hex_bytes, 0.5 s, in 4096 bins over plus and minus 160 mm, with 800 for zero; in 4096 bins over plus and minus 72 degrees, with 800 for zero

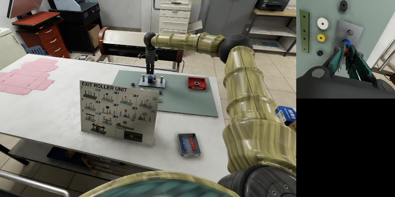R 15 602 864, 0 100 0, 14 0 99, 13. Base. Head -24 46. Camera 726, 0 72 70, 100 0 0

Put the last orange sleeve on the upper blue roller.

7FE80186C800800800FFF800800800800800
